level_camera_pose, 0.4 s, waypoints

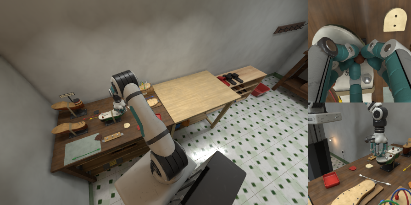R -298 850 643, -1 100 0, -64 0 -77, 18, tips 0 -15 144, 15 -3 144, 13 13 147, -15 8 145, -14 -7 145. Base. Camera 978, 0 75 66, 100 0 0
R426712411499600500436500423018t500500500i500500500m500500500r500500500l500500500 B500500500

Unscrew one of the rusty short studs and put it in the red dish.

R426713411500600500400500495017t500501500m498500500r498501500l501500500
